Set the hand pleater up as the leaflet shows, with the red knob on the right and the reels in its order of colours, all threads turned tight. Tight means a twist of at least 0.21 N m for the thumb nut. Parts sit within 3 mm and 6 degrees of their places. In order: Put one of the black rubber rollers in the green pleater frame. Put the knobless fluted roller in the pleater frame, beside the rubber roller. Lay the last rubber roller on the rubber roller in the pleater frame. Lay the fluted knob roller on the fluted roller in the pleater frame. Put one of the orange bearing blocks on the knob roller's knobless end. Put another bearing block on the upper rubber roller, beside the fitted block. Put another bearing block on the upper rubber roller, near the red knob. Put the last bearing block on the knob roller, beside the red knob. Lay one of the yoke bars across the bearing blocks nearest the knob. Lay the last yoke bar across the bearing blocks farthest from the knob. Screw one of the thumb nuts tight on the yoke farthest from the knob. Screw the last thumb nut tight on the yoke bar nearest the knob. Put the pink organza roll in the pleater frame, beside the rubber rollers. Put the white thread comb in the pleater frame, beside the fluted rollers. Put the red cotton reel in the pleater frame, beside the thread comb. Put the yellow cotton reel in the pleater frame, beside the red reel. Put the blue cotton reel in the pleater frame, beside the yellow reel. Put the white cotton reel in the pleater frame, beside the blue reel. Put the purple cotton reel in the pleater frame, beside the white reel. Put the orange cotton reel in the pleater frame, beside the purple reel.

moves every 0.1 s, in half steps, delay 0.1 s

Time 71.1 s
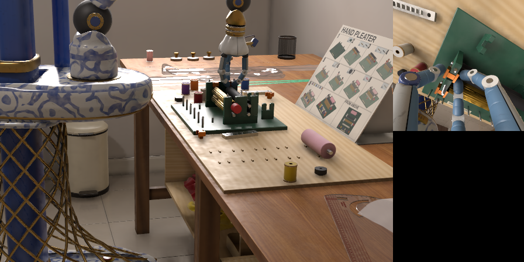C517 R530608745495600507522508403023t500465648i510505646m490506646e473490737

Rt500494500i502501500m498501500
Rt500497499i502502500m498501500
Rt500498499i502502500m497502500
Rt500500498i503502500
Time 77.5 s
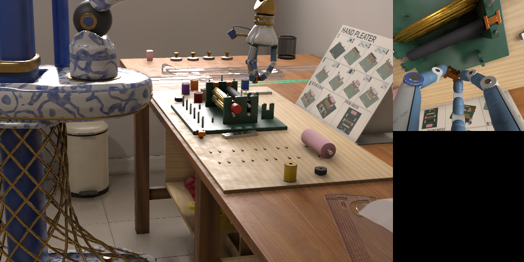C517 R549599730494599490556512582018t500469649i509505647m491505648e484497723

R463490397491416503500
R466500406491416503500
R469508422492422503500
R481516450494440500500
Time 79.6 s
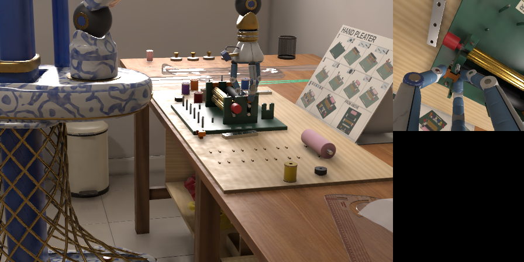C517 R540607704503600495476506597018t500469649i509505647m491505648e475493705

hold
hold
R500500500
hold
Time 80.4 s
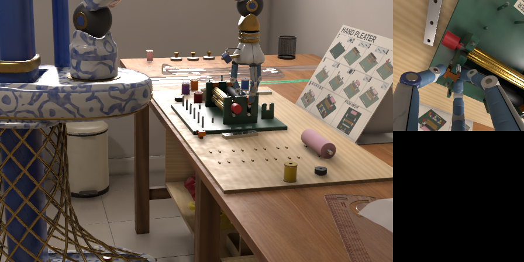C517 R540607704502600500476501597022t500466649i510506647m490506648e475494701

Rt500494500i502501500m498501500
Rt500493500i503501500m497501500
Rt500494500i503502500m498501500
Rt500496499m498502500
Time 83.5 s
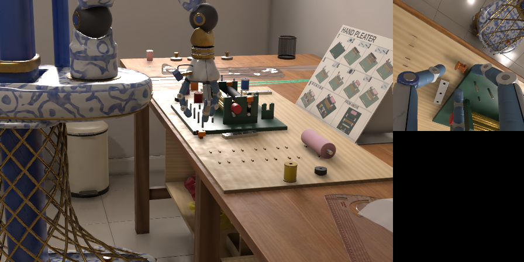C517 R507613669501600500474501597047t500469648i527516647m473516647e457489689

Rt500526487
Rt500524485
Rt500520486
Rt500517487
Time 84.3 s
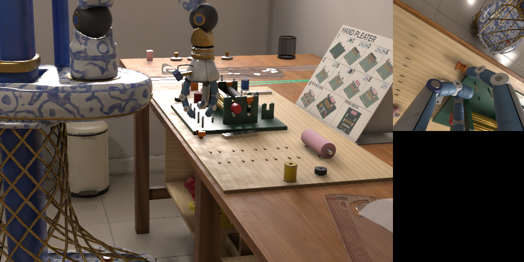C517 R507613669501600500474501597029t500518619i521512647m478512647e457489689

Rt500507490
R500502500t500502496
R500512500500498500500t500500499
R500524500t500500499
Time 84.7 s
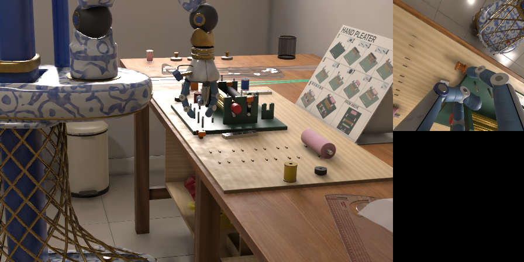C517 R507613669501600500474501597035t500527607i521512647m478512647e457489689

R501532497500496500500t500500498
R502534499500496500500t500500498
R500532500t500500498
R500530500t500501497
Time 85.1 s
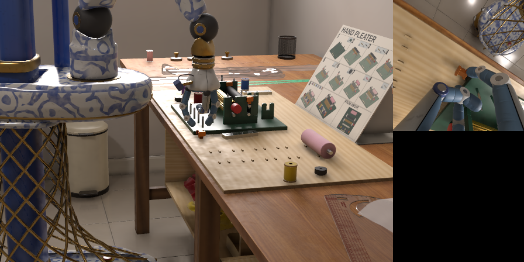C517 R508620669500600500472500596035t500527605i521512647m478512647e460492686

R500526500t500501497
R500522500t500501497
R500512500
R500504500
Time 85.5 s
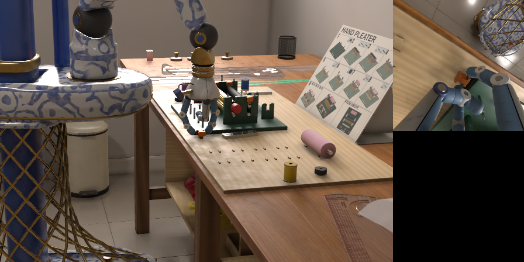C517 R508625669500600500472500596035t500528601i521512647m478512647e463495684

hold
Rt500500501
Rt500500502i496498501m504498501
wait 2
Ri496497500m504498500
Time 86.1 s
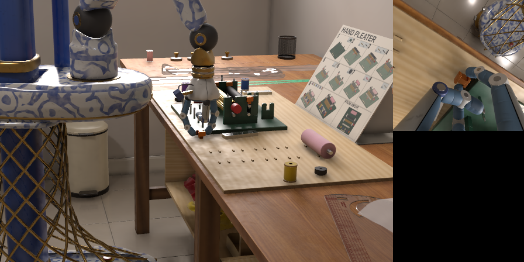C517 R508625669500600500472501596032t500528602i519511648m481511648e464495684

Ri495497500m504497500
Rt500500499i495497499m505497499
Rt500501500i494497498m505497499
Ri494496498m506497499
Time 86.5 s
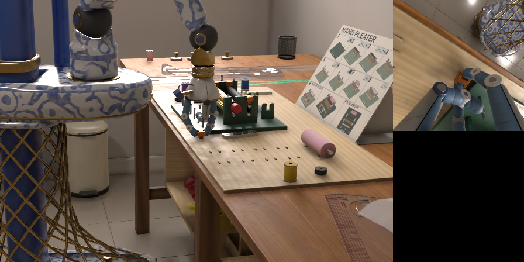C517 R508625669500600500472501596024t500528602i514508648m486508647e464495684

Ri494497498m506497499
Ri494497498m506497498
Rt500499500i493498498m507497498
hold
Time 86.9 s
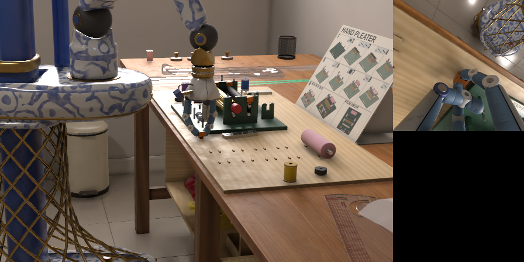C517 R508625669500600500472500596021t500529603i512505647m488506648e464495684

Rt500499499m506499497
R500498500t500500498m506499497
R500488500t500499499
R500476500
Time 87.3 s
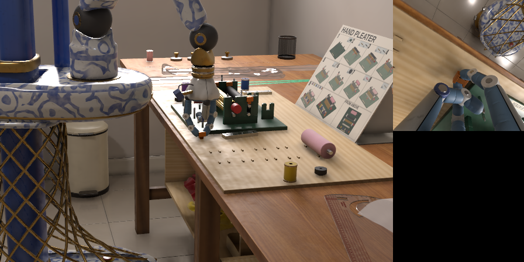C517 R508625669500600500472500596019t500528602i511505647m488505648e464495684

R498464501
R501462496
R504476480502502499500
R509496463503504501500
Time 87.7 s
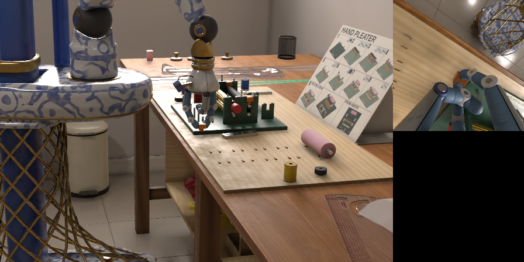C517 R508619669501600499472501596019t500527601i511505647m488505647e460492686

R509510463503504501500
R506516475
R502512489500502500500
R501504496
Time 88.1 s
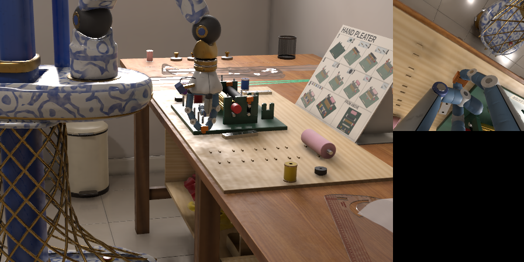C517 R509620663500600501474499597019t500527601i511505647m488505647e460495682

hold
hold
R499506503500502500500
R497512503500504500500
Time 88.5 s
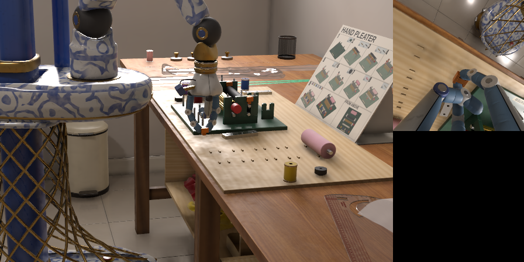C517 R509620662500600501475499597019t500527601i511505647m488505647e461495682

R497516503
R499514503502502499500
R501512502
R500510500
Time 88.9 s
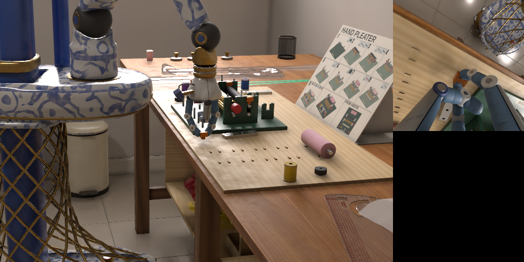C517 R509624663500600502477498597019t500527601i511505647m488505647e462497680

R500508500
hold
hold
R500498500
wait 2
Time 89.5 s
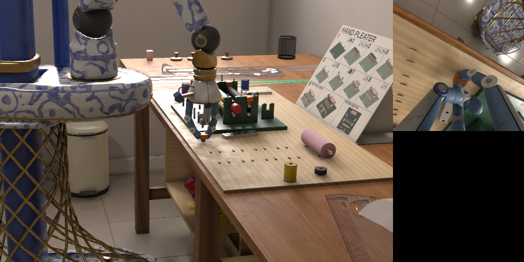C517 R509625663500600502477498597019t500527601i511505647m488505647e462497680

Rt500500498i504502500m496502500
hold
hold
Ri504502500m496502500
Rt500501501i504502500m496503500
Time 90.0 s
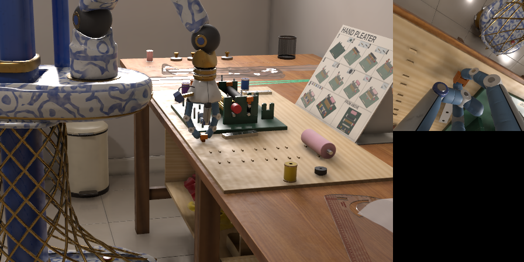C517 R509625663500600502477498597024t500527599i514506647m485507647e462497680

Rt500501502i504503500m496503500
Rt500501502i504503500m496503500
Rt500501502i503503500
Rt500500501i503503499m498502499
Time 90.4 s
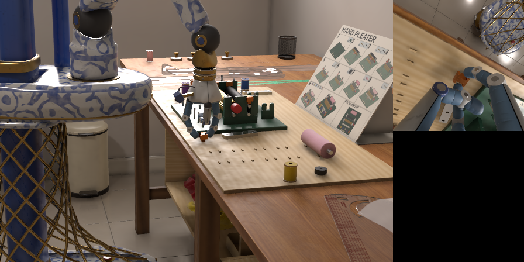C517 R509625663500600502477498597031t500528601i518509647m481510647e462497680

hold
hold
R500488500
R500476500
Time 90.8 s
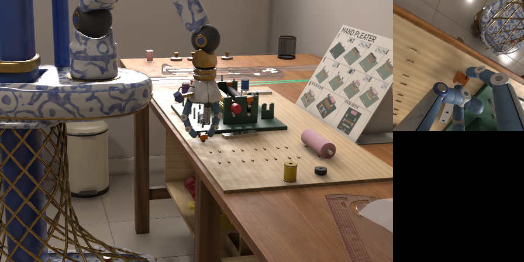C517 R509625663500600502477498597035t500528602i521512646m479512646e462497680

R500460500
R500450500
R498442501498500501500
R500444500
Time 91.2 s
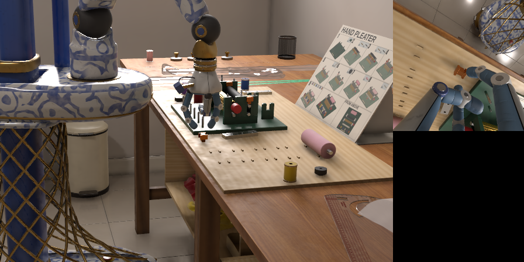C517 R509616663500600502477499597035t500528602i521512646m479512646e457492684

R500456500497500499500
R500470500
R500484500498500501500
hold
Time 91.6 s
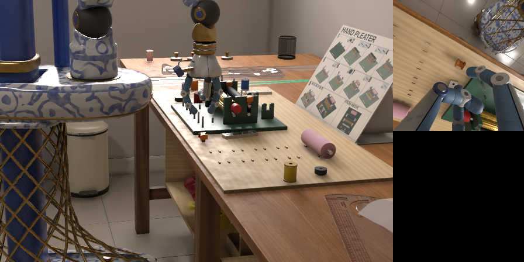C517 R509608663501600500477500597035t500528602i521512646m479512646e455489688

hold
R500500500
Rt500496512i509506500m491506500
Rt500487523
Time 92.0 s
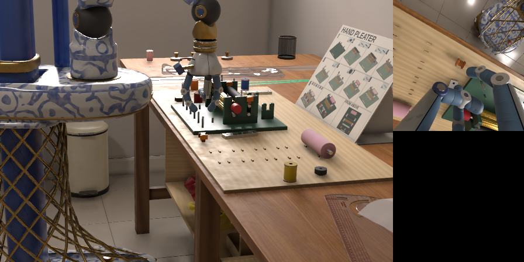C517 R509607663501600499477501597035t500528602i521512646m479512646e455489688

Rt500486523i508505500m492505500
Rt500487514
Rt500487510
Rt500487509
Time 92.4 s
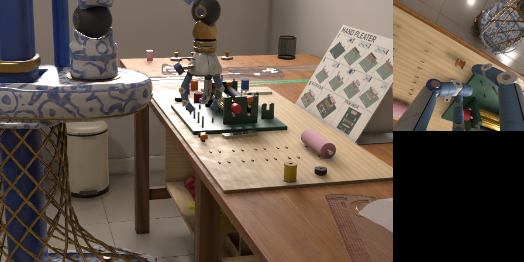C517 R509607663501600499477501597040t500514626i530518646m470517647e455489688

Rt500487507
Rt500491502
Rt500491502
Rt500491502
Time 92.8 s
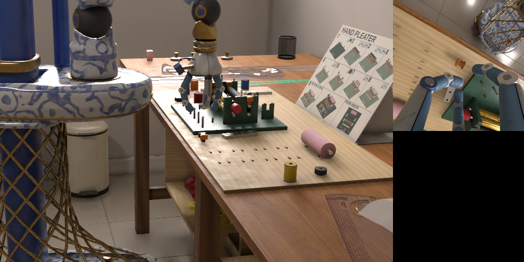C517 R509607663501600499477501597031t500499635i531518646m469518647e455489688

Rt500491501
Rt500491501
Rt500489502
Rt500480510i497498500m503498500
